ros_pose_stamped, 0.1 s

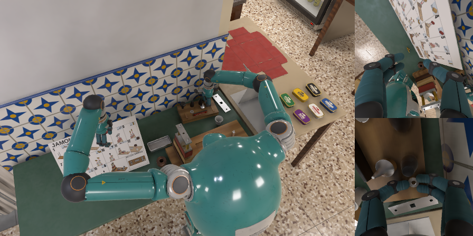R 560 -218 30, 1 0 -100, 97 -24 1, 12, tips 0 -17 129, 12 12 131, -12 12 131. L 356 401 343, 0 0 -100, 84 -54 0, 39, tips 0 28 145, 12 -28 146, -12 -28 146. Base. Camera -312 362 1336, 52 -23 -82, -41 -91 -1
right_pose: {position: {x: 0.5602, y: -0.2180, z: 0.0297}, orientation: {x: 0.788, y: 0.615, z: 0.004, w: 0.003}}
right_gripper: {position: 0.0120}
right_thumb: {thumb_x: 0.0000, thumb_y: -0.0167, thumb_z: 0.1295}
right_index: {index_x: 0.0115, index_y: 0.0122, index_z: 0.1311}
right_middle: {middle_x: -0.0115, middle_y: 0.0125, middle_z: 0.1310}
left_pose: {position: {x: 0.3562, y: 0.4006, z: 0.3427}, orientation: {x: -0.878, y: -0.478, z: -0.001, w: 0.001}}
left_gripper: {position: 0.0391}
left_thumb: {thumb_x: 0.0000, thumb_y: 0.0284, thumb_z: 0.1448}
left_index: {index_x: 0.0115, index_y: -0.0277, index_z: 0.1462}
left_middle: {middle_x: -0.0115, middle_y: -0.0278, middle_z: 0.1463}
base: {forward: 0.0000, left: 0.0000, turn_left: 0.000}

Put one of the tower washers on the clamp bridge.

right_pose: {position: {x: 0.5597, y: -0.2178, z: 0.0377}, orientation: {x: 0.788, y: 0.615, z: 0.004, w: 0.003}}
right_gripper: {position: 0.0000}
right_thumb: {thumb_x: 0.0000, thumb_y: -0.0091, thumb_z: 0.1262}
right_index: {index_x: 0.0115, index_y: 0.0050, index_z: 0.1278}
right_middle: {middle_x: -0.0115, middle_y: 0.0054, middle_z: 0.1277}
left_pose: {position: {x: 0.3564, y: 0.4005, z: 0.3426}, orientation: {x: -0.878, y: -0.478, z: -0.001, w: 0.001}}
left_gripper: {position: 0.0392}
left_thumb: {thumb_x: 0.0000, thumb_y: 0.0278, thumb_z: 0.1448}
left_index: {index_x: 0.0115, index_y: -0.0271, index_z: 0.1461}
left_middle: {middle_x: -0.0115, middle_y: -0.0272, middle_z: 0.1462}
base: {forward: 0.0000, left: 0.0001, turn_left: 0.000}
